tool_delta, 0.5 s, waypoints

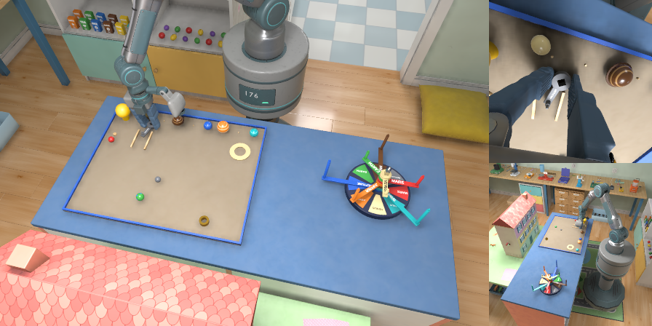R -334 983 831, 10 99 -2, 97 -10 -23, 30. Base. Camera 1009, -1 83 56, 100 1 0

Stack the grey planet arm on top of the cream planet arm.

R493590456500503468490 B500500500
